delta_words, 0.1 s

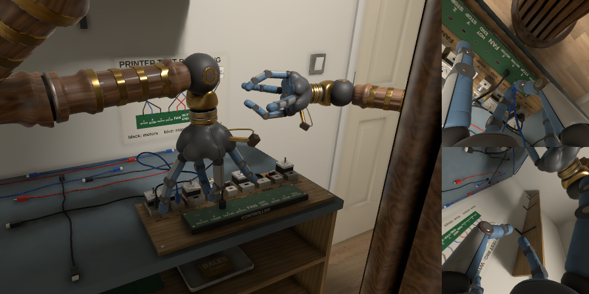R 88 197 905, -99 0 -15, 0 -100 0, 23, tips 0 -21 179, 146 0 157, 0 21 179, -146 0 158. L -22 379 656, 7 100 4, 46 0 -89, 5, tips 0 12 177, 122 0 175, 1 -12 178, -116 0 177. Base. Camera 451, 0 37 93, 100 -1 0

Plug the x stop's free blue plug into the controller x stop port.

R left 1 open 1t500500500i500500501m500501500r499500500 L left 1 close 5t500470478i506500495m500543462r500500500 B500500500
